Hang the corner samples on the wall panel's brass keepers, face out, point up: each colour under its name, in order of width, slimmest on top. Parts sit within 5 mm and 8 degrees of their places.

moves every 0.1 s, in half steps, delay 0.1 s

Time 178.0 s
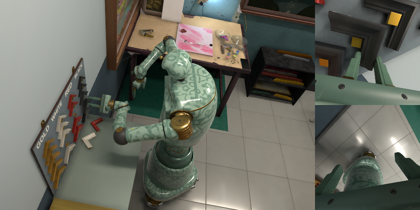C548 R508852592501600500556500583110e553760634 L428799513401499513510429570028e490776437

L484506500
L496510499
L496514499
L498512501
hold
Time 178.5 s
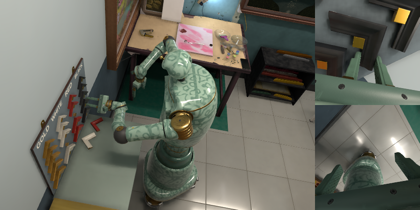C548 R508852592501600500556500583110e553760634 L426801513401499513510429570028e490777438

L498502501
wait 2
L499500498500500500510
L500500500500500500506e496492501
L502498499
L506496500
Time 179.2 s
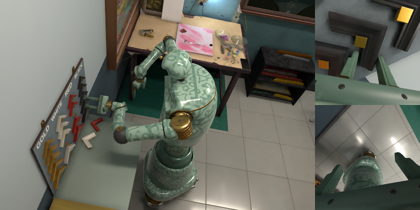C548 R508852592501600500556500583110e553760634 L426802513401499513510429570036e490776438

L512496499
L520500497
L532502496498500494500
L544502493496500486500
L545506492496498476500
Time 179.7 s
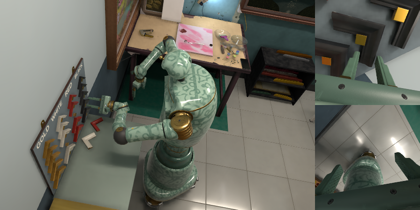C548 R508852592501600500556500583110e553760634 L432802513401503513508430571034e490778436

L542512495496498468500
L534518497495498466500
L530520496495496464500e501500498
L524524498495496464500
L519526501493498465500
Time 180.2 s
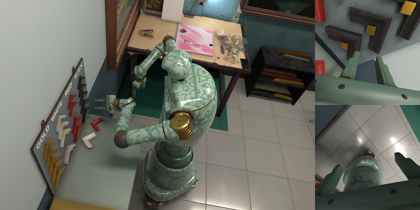C548 R508852592501600500556500583110e553760634 L441806511406532510485434574034e491779434

L515530500493498465500
L512530499495498464500
L508532500495498464500
L506532500495498464500
L502534501495496464500
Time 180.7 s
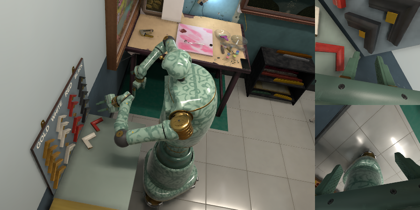C548 R508852592501600500556500583110e553760634 L444814511421562505464447577034e491779436

L502534501495496464500
L502534501493498465500
L501534502495498464500
L501532502495498464500
L502532501495498464500
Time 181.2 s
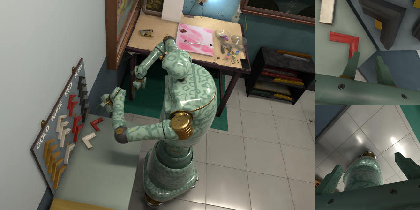C548 R508852592501600500556500583110e553760634 L444824512446584499447467578034e491778442

L502530501495498464500
L504528501495498464500
L506526498495496466500
L508526498495496466500
L506522498495498472500
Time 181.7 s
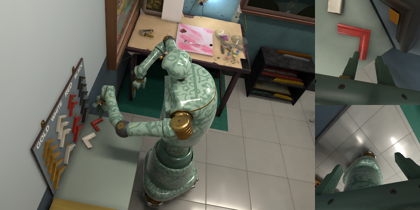C548 R508852592501600500556500583110e553760634 L446832512476597493437490577034e492777452

L504518499497500480500
L502510499499500490500
hold
hold
hold
